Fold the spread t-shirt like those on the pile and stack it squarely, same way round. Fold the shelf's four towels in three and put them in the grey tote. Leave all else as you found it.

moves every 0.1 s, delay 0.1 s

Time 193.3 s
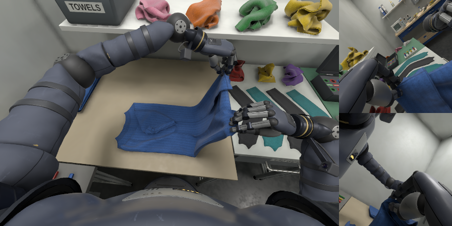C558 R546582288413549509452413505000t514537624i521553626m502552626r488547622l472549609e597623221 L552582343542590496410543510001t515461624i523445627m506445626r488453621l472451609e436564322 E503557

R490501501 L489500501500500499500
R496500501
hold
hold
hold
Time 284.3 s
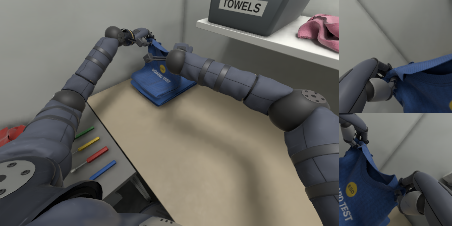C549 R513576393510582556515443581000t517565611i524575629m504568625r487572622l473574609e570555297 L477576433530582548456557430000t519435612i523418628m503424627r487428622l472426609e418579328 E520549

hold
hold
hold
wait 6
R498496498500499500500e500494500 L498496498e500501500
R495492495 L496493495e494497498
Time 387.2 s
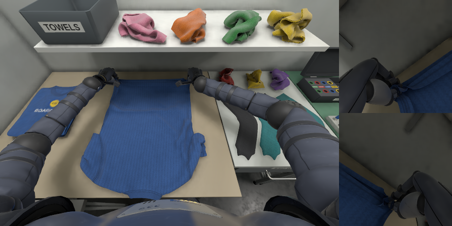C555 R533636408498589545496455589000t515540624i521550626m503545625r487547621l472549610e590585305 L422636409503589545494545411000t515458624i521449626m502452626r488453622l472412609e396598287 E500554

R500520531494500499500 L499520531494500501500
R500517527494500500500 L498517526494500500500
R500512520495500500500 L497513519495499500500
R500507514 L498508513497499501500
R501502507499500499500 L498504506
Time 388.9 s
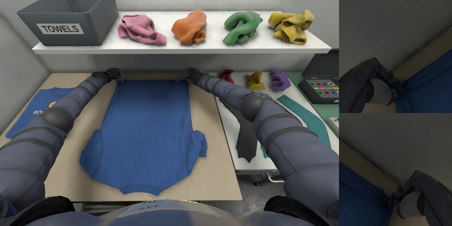C555 R533646419499594534496466594000t515540624i521550626m503545625r487547621l472549610e571584312 L422646420502594535495535406000t515458623i521448626m502452626r488453622l472412609e412590304 E500554

R500500489 L500501488 B511500500
R500500491 L500501491 B509500500
R500501494e506498499 L500501494 B506500500
hold
hold
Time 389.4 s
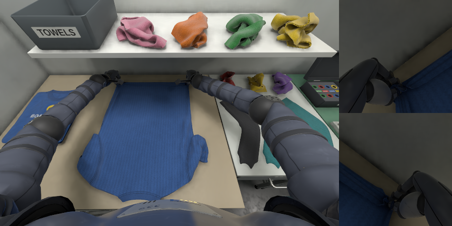C555 R533646413499594534496466594000t515540624i521550626m503545625r487547621l472549610e578584310 L422646414502594535495535406000t515458623i521448626m502452626r488453622l472412609e406593298 E500554

hold
hold
hold
R500499501t504534482m502493495r500501500 L500500501t505470484i498521490
R500498502501500500500t503522490i499491496m502500498r500507501l499505500 L499498502t503482491i499511495m502503496r499493501l499502500
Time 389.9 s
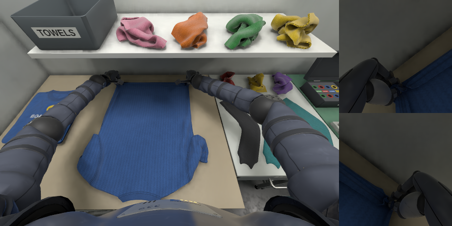C555 R533646413499594534496466594000t515540624i521550626m503545625r487547621l472549610e578584310 L422646414502594535495535406000t515458623i521448626m502452626r488453622l472412609e405593298 E500554

R501497504t500499498i500507499m500513501r499516501l498515501 L499498504501500500500t501503499i500494500m501489500r498482502l501512501
R502498505502500500500t500484500i500516500m501522501r499521501l500522500 L499498506502500500500t500517501i500484499m501482499r499482501l500513500
R502498508t499481501i499517500m501521501r501514500 L498499508503500500500t500520502i499483499m501484500r499485499l501512499
R501499509503500501500t499480501i499515499m501515500r501508499 L499499510503500500500t500518502i499485499m502487500r500493499l500507499
R500499510503500501500t500493501i500506500m501505500r501504499 L500499510503500500500t500507501i500494500m501494500r501496499
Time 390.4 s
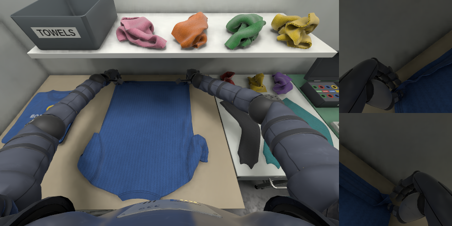C555 R534645416499593536496464593019t515530624i521564626m503565625r487566622l472568610e576584310 L421645417502593537495537407018t515469624i521436625m503437626r486435623l472425610e407592299 E500554

R501500509503500500500t500499500 L499498509503500500500t500501500i500499500r501497500
R501499508504500500500i500499500m500499500 L499499508503500500500i500502500
R501500508504500500500t500502500 L499499508504500500500
R501500508504500500500 L499499508504500500500
R501499508504500500500 L499499508504500500500
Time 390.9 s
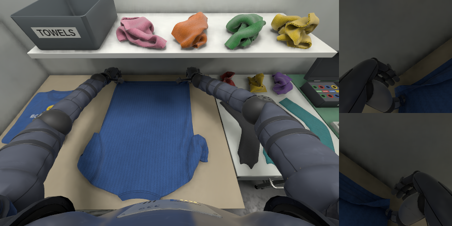C555 R534645420498591542496458591032t515523624i521570625m504570625r488570622l472571610e572586311 L421645421502591541495541409031t515476625i521430625m504431626r487430622l472428609e412591303 E500554

R500499506503500500500 L499499507503500500500
R501499505503500500500 L499499506503500500500
R500500504 L500500504
R500500502501500500500 L499500503501500500500
R500500501
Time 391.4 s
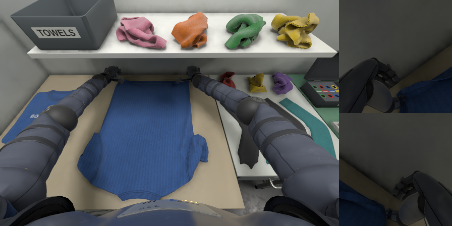C555 R535645424498588547496453588030t515524624i521569625m504569625r488570622l472571610e567587311 L420645425502588547495547412030t515476625i521431625m504431626r487430622l472428609e416589306 E500554

hold
R500500500
hold
hold
hold
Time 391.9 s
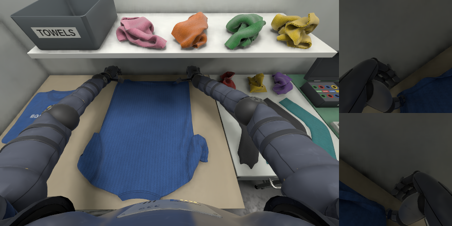C555 R535645425498588547496453588030t515524624i521569625m504569625r488570622l472571610e567587311 L420645426502588547495547412030t515476625i521431625m504431626r487430622l472428609e417589307 E500554

hold
hold
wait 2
R500499500t500499500i500501500m500501500r500501500l500501500 L500499499i500499500m500499500l500499500
R500493498t500498500i500502500m500502500r500502500l500502500 L501494498t500503500i500497500m500497500r500497500l500497500
R501486497 L501488497
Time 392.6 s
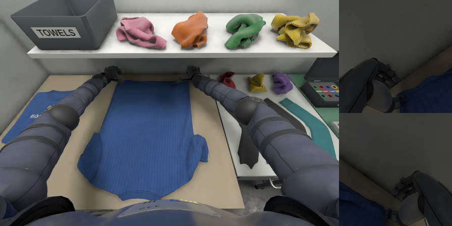C555 R535645425498588547496453588031t515524624i521570625m504570625r488570622l472572609e567587311 L420644426502588547495547412030t515476625i521431625m504431626r487430622l472428609e417589306 E500554

R501479493 L500479493500501500500
R501473488500498500500e532486499 L497473488
R502472481498495500500 L494472480498504500500
R504477473495492499500 L493475473495508501500
R505481464493490499500 L492480464494510501500
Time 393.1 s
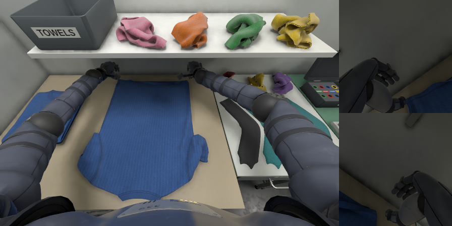C555 R535633420497588547493453588034t515522624i521571625m504571625r488572622l472573610e581581310 L419634421504589546492546412036t515479625i521428625m504428626r487427622l472425609e404590299 E500554

R506484457493490499500e545478486 L491484457494511501500
R506488454494490499500e542481483 L490489453494510500500
R506492454495491499500e537484482 L489492453494509500500
R505496462496493500500 L491497461495507500500
R504499473496495500500 L494500473497505500500
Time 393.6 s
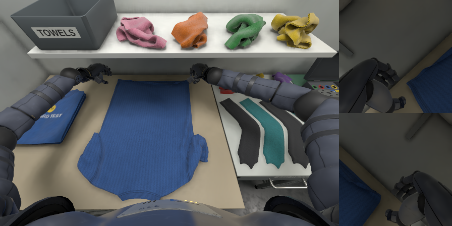C555 R538625397492593536477463590034t515522624i521571625m504571625r488572622l472573610e604571302 L414625398509593536476537410036t515479625i521428625m504428626r487427622l472425609e382582283 E500554

R502500486 L498501486498503500500
L499501495
hold
hold
hold
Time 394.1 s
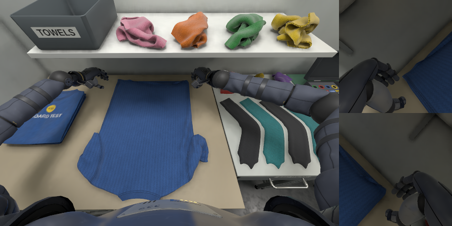C555 R539625389490594533473466590034t515522624i521571625m504571625r488572622l472573610e609570299 L412625390510594533472534410036t515479625i521428625m504428626r487427622l472425609e378580277 E500554

B494500500
B483500500
B468500500
B456500500
B447500501
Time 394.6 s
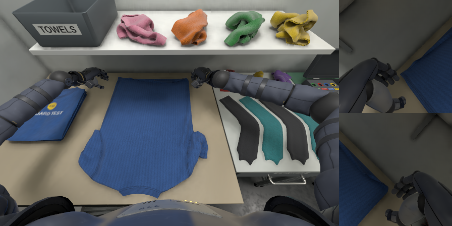C555 R539626389490594532473466590034t515522624i521571625m504571625r488572622l472573610e609569297 L412626390510594532472534410036t515479625i521428625m504428626r487427622l472425609e378580275 E500554

B441500501
B439500501
B441500500
B448500500
B457500500
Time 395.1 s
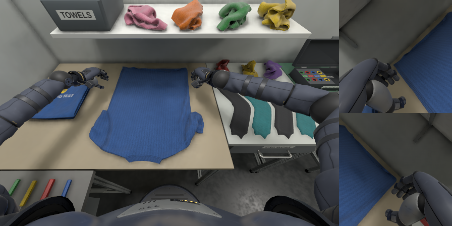C555 R539625390490594533473466590034t515522624i521571625m504571625r488572622l472573610e609570299 L412625391510594533472534410036t515479625i521428625m504428626r487427622l472425609e378580278 E500554

B469500501
B483500500
hold
hold
hold
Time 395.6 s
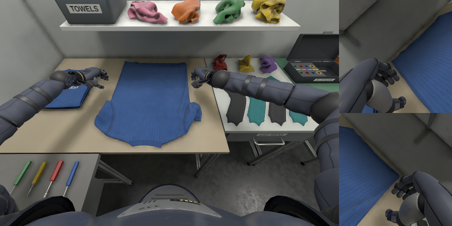C555 R539625390490594533473465590034t515522624i521571625m504571625r488572622l472573610e609570300 L412625391510594533472535411036t515479625i521428625m504428626r487427622l472425609e378580278 E500554

hold
hold
hold
hold
hold
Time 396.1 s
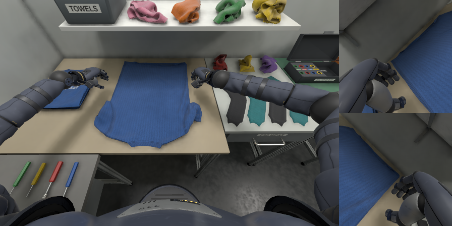C555 R539625390490594533473466590034t515522624i521571625m504571625r488572622l472573610e609570299 L412625391510594533472534411036t515479625i521428625m504428626r487427622l472425609e378580278 E500554

R501500497499498499500 L499500496499502501500
R501499493498495499500 L498499491498505501500
R502499489497491498500 L497499486497509502500
R502500486496488497500 L496500481496512503500
R503501482495485496500 L495501476495515504500
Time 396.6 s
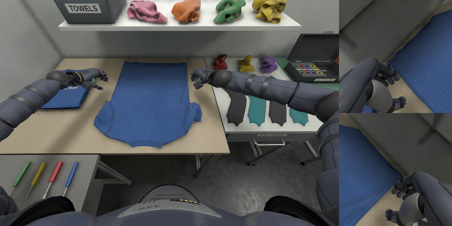C555 R539625387490595530468468589034t515522624i521571625m504571625r488572622l472573610e610567298 L412625388511595530467532411036t515479625i521428625m504428626r487427622l472425609e376579276 E500554

R503501478494484496500 L495501473494517504500
R503501475494483496500 L495501471494517504500
R503501474494483496500 L495502470494517504500
R504502474494483496500e501471499 L495503470494517504500e496498495
R503503474493483496500e502482497 L495503471494517504500e495493493
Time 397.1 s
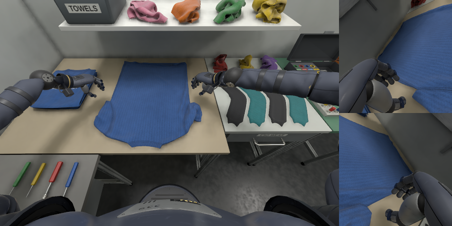C555 R540626376490598518441479578034t515522624i521571625m504571625r488572622l472573610e614554297 L409626374510598518440521423036t515479625i521428625m504428626r487427622l472425609e373576270 E500554

R502503473494483496500e506497494 L496504470493518504500
R502505470494482496500 L497504469494518504500
R503509469495482496500 L498509468495518504500
R503514468497482496500 L497514468497517505500
R502518469498483496500 L497518470498516504500
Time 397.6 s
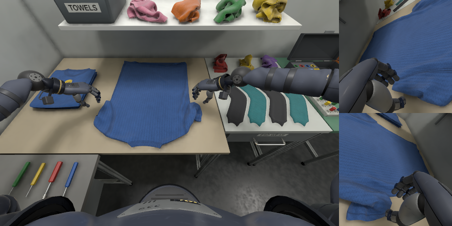C555 R542628359494600504417493555034t515522624i521571625m504571625r488572622l472573610e617551293 L406628355506600504415507448036t515479625i521428625m504428626r487427622l472425609e370573266 E500554

R501519472498485496500 L498519473498514503500
R501516479498489497500e501504499 L499516480498510502500
R501511486499493498500 L499511487498507502500
R501505494 L499505494499504501500
L500501498
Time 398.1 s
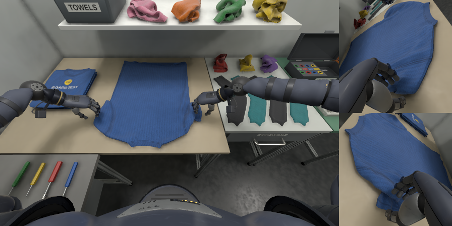C555 R543636346500600500406500533034t515522624i521571625m504571625r488572622l472573610e619555291 L405636342500600500405500468036t515479625i521428625m504428626r487427622l472425609e369573262 E500554

hold
hold
R500500500500498500500 L500500501500501500500
R501500500500495500500 L499501501500502500500
R503502501500492500500 L499502501500504500500
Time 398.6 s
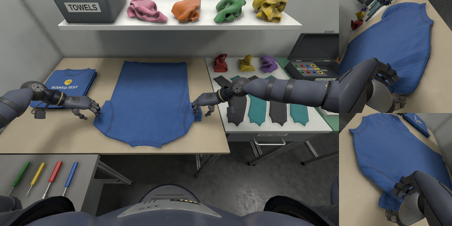C555 R543637345500600500405500531034t515522624i521571625m504571625r488572622l472573610e619555291 L405637342500600500404500471036t515479625i521428625m504428626r487427622l472425609e369573262 E500554

R504504501500490500500 L499504502500506500500
R504508500500487500500 L499508503500507500500
R504511500500486500500 L498512503500508500500
R503515500500487500500 L498514502500508500500
R502516500500489500500 L498515501500506501500
